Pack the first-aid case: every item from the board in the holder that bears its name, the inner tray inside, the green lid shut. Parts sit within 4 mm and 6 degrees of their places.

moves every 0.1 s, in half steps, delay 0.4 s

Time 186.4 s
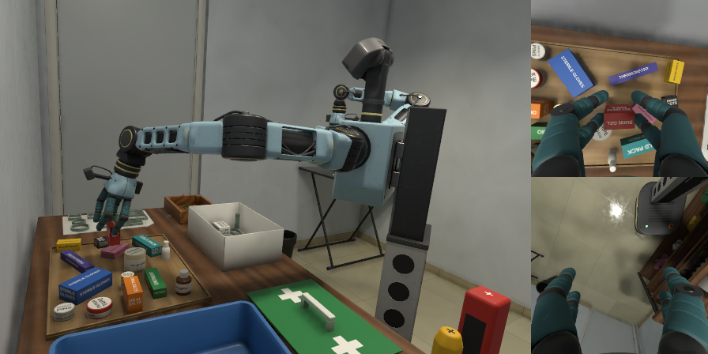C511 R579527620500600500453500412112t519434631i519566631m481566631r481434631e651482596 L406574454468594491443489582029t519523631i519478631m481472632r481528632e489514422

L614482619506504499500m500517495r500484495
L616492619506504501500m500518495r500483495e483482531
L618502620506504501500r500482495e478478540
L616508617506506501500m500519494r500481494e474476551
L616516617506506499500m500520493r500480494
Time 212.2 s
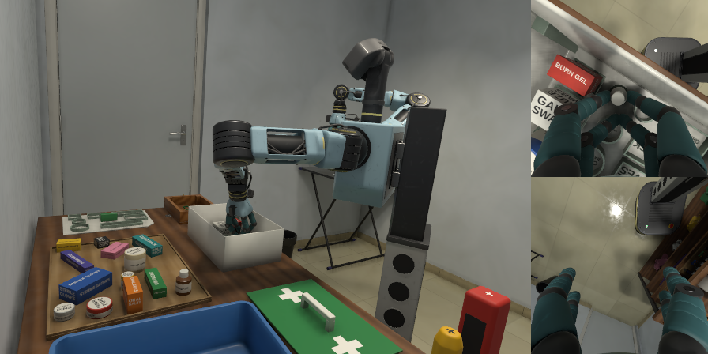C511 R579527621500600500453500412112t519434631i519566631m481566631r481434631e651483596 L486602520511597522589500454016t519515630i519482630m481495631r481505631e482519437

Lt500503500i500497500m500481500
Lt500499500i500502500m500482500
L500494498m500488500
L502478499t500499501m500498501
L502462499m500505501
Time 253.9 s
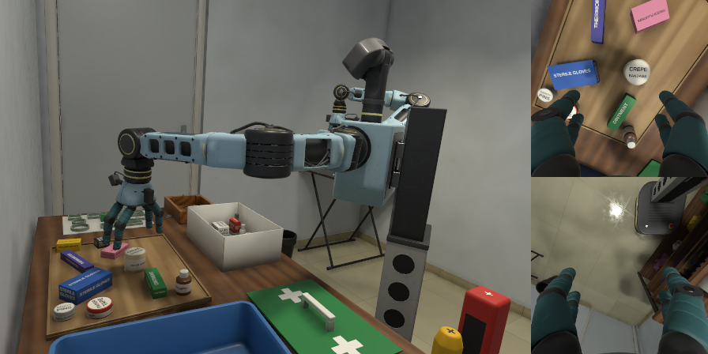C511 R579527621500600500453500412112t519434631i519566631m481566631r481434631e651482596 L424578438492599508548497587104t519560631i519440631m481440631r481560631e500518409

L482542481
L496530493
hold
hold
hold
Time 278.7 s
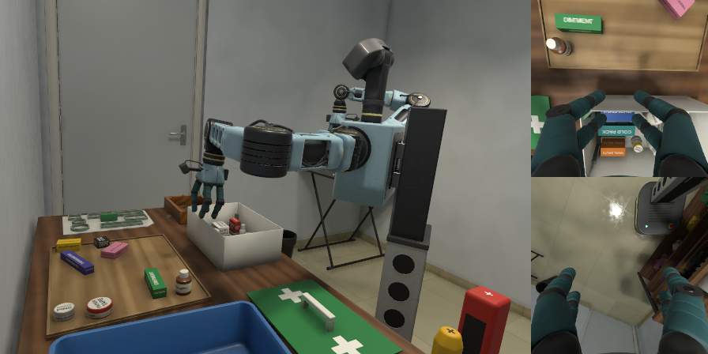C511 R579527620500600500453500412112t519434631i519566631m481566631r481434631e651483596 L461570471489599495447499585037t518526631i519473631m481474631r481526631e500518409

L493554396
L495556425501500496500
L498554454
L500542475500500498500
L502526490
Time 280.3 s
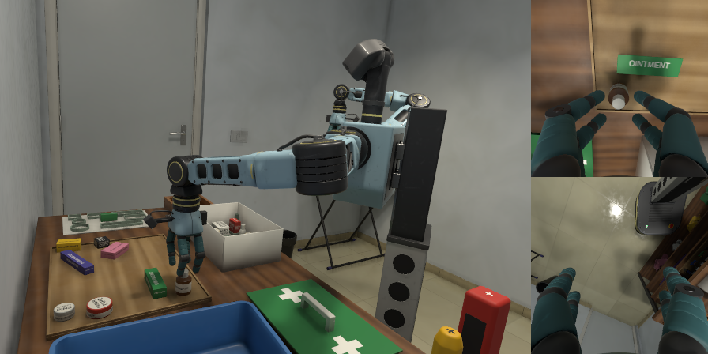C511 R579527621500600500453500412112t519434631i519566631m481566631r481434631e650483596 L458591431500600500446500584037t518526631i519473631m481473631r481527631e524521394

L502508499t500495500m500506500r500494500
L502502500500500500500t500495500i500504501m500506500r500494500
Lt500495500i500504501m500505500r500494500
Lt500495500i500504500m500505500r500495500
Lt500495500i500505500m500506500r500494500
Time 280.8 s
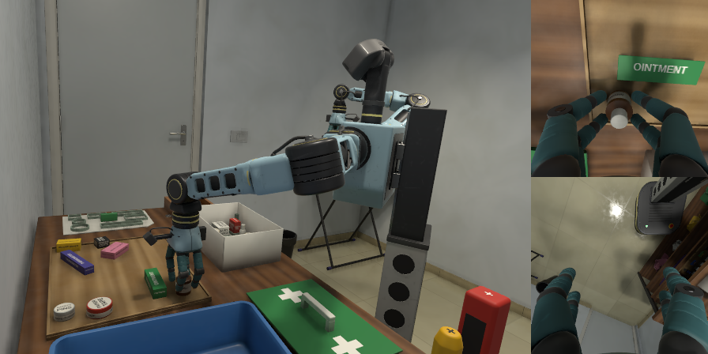C511 R579527621500600500453500412112t519434631i519566631m481566631r481434631e650483596 L458599431500600500445500584030t518522631i519476631m481477631r481523631e522521395

Lt500495500i500506500m500506500r500494500
Lt500501500m500501500r500497500
Lt500499500i500501500m500503499r500498499
Lt500493497i500510496m500512495r500489495
Lt500486494i500518492m500521491r500480491
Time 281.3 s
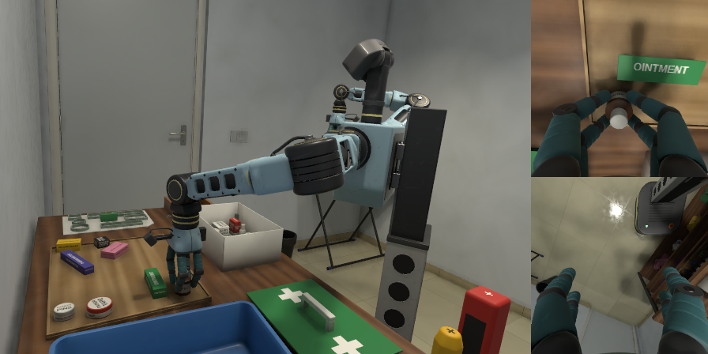C511 R579527621500600500453500412112t519434631i519566631m481566631r481434631e650483596 L459599431500600500445500584018t518516631i519481631m481483632r481516631e522521395

L502496500t500483492i500524488m500526487r500475487
L502474500t500485493m500524488r500477488
L498448501r500478489
L484420517i500522490
L469404536t499487495
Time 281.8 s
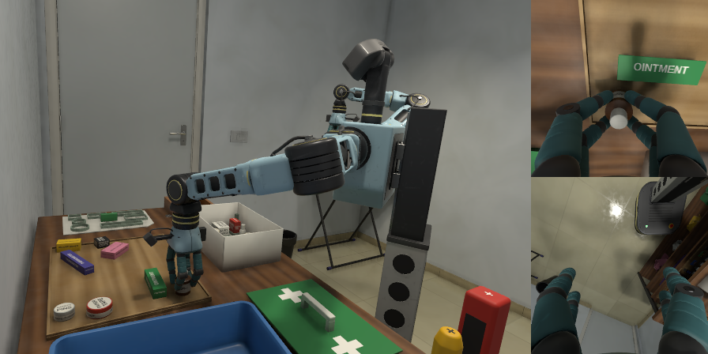C511 R579527620500600500453500412112t519434631i519566631m481566631r481434631e650483596 L459600431500600500445500584013t519513630i519484631m481486631r481513631e522521395

L463400569
L469404599500502500500
L483418625
L498434641
Re500498500 L513452649e419482559
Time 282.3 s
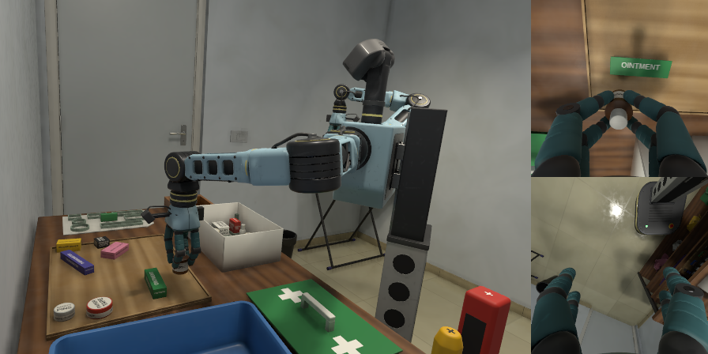C511 R579527620500600500453500412112t519434631i519566631m481566631r481434631e650483596 L455586435500600500445500584011t520512630i519485630m481487631r481512630e521520395

L522466653500502500500
L532478653
L540492653
L549506651
L554518646502502499500
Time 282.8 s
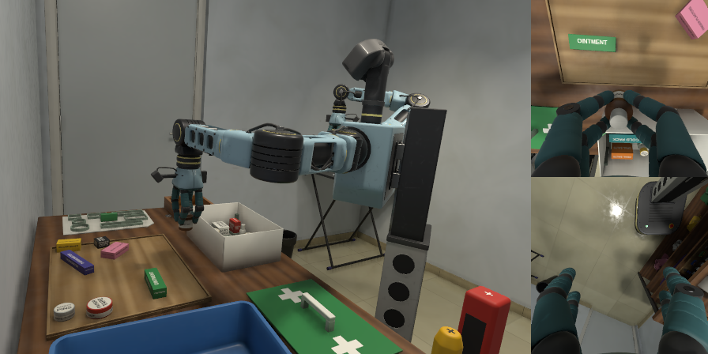C511 R579527621500600500453500412112t519434631i519566631m481566631r481434631e650483596 L453571463500600500446500584011t520512630i519485630m481487631r481512630e505519404

L564534638
L572548623e454504590
L577564594
L576574563
L556580532
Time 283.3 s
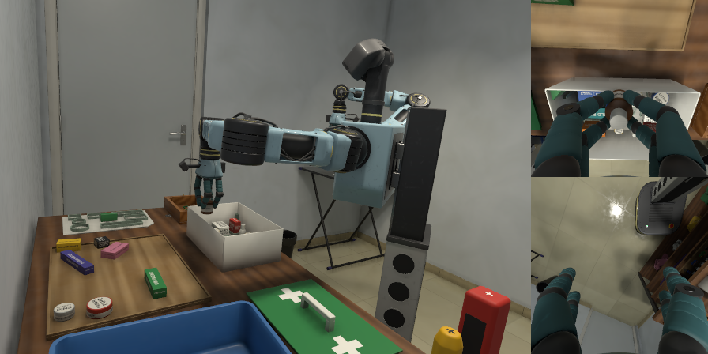C511 R579527621500600500453500412112t519434631i519566631m481566631r481434631e651483596 L462570496500600499447501585011t520512630i519485630m481487631r481512630e489515422

L535576510
L516564500
L507548497
L503528497
L500514498i501522489m501523488r501479489
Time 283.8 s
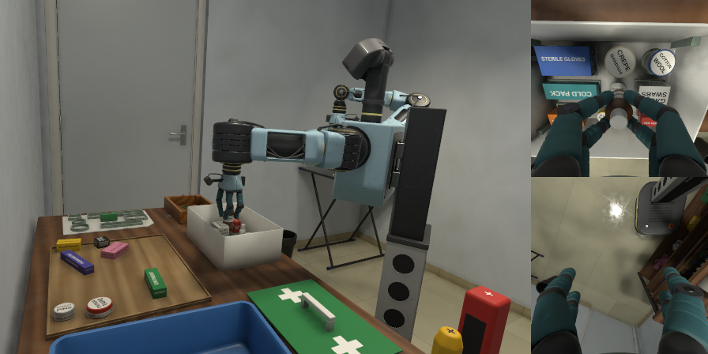C511 R579527621500600500453500412112t519434631i519566631m481566631r481434631e651483596 L476585513500600499447501585011t520512630i519485630m481487631r481512630e482518437

hold
L500500498i501522489m501523488r501479489
Li501522489m501523488r501479489
Li501522489m501523488r501479489
L502500499i501522489m501523488r501479489
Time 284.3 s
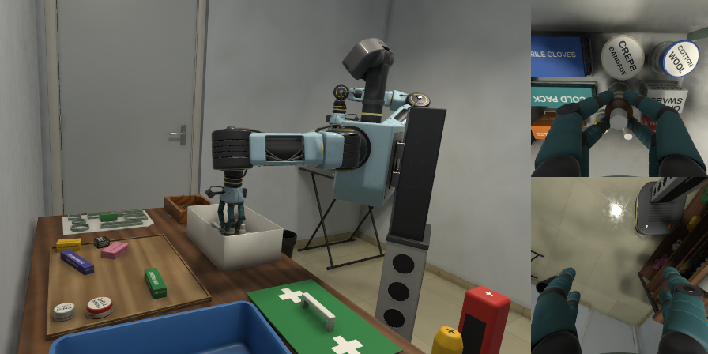C511 R579527621500600500453500412112t519434631i519566631m481566631r481434631e651483596 L477593513500600500447500585011t520512630i519485630m481487631r481512630e482522438

L502504499500502500500i501522489m501523488r501479489
L504510499i501522489m501523488r501479489
L504512499i502522489m502523488r502479489
L502512499i502522489m502523488r502479489
L502512499i502522489m502523488r502479489
L502512499i502522489m502523488r502479489
L502510499i502522489m502523488r502479489
L500510498i502522489m502523488r502479489
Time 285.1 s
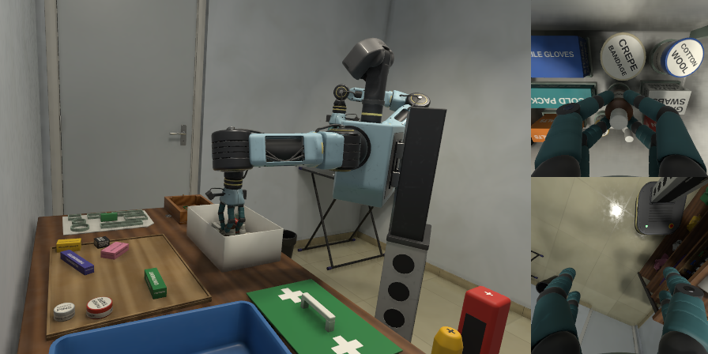C511 R579527621500600500453500412112t519434631i519566631m481566631r481434631e651483596 L478595513500600500448500585011t520512630i519485630m481487631r481512630e482523438

L500508498i502522489m502523488r502479489
L502510499i502522489m502523488r502479489
L502510499i502522489m502523488r502479489
L502512499i502522489m502523488r502479489
L500512498i502522489m502523488r502479489
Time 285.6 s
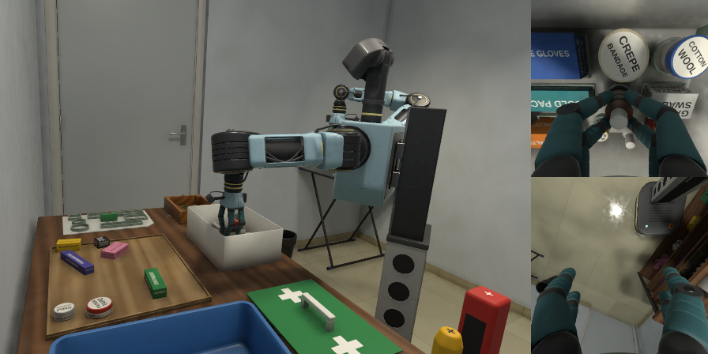C511 R579527621500600500453500412112t519434631i519566631m481566631r481434631e651483596 L478597513500600500448500585011t520512630i519485630m481487631r481512630e482524439

L500512498t498487494i502522489m502523488r502479489
L500508498i502522489m502523488r502479489
Li502522489m502523488r502479489
Lt498487495i502522490m502523489r502479490
L500502498500500498500i502522490m502523489r502479490
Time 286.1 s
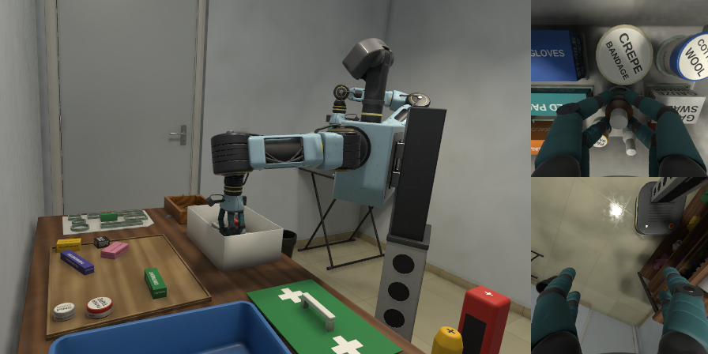C511 R579527621500600500453500412112t519434631i519566631m481566631r481434631e651483596 L478600513500600500448500585011t520512630i519485630m481487631r481512630e482525439

Li502522490m502523489r502479490
Li502522489m502523488r502479489
Li502522489m502523488r502479489
L500500498i502522489m502523488r502479489
Li502522489m502523488r502479489
Li502522489m502523488r502479489
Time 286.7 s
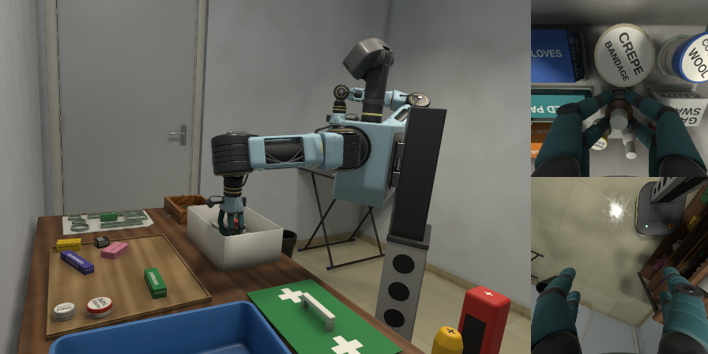C511 R579527621500600500453500412112t519434631i519566631m481566631r481434631e651483596 L478601513501600500448500585011t519513630i519485630m481487631r481512630e482525439

Li502521489m502523488r502479489
Li502521489m502523488r502479489
Li502521489m502523488r502479489
Li502521489m502523488r502479489
Li502521490m502523489r502479490
Lt499488495i502520490m502522489r502480490
Lt499494498i501510496m501511496r501490496
Lt500501500i500499500m500499500r500501500
Lt500502500i500498500m500498500r500502500
Lt500504500i500496500m500496500r500504500
hold
Lr500503500
Lt500502500m500498500
hold
L502490499i500502500
L502476499i500501500m500499500r500502500
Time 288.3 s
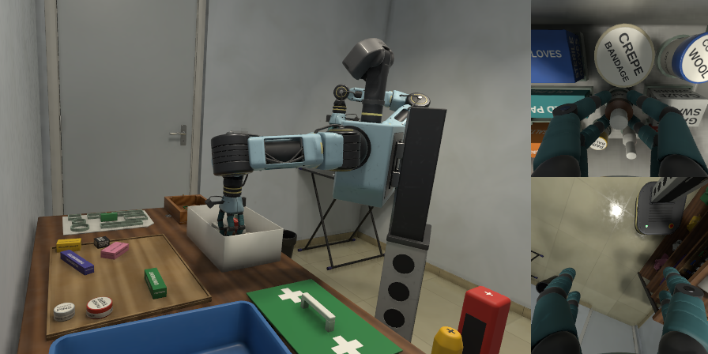C511 R579527621500600500453500412112t519434631i519566631m481566631r481434631e651483596 L478601513501600500448501585020t519517630i519481630m481482631r481517631e482525439

L502458499t500501500i500500501m500499500
L502442499t500502500i500498500m500498500r500503500
L495422486500490502500t499514501i500486501m500486500r500514501
L481406469499476504500t499514501i500486500m500486500r500514500
L463406440501460506500r500512500
L443418411501446506500t500505500i500494500
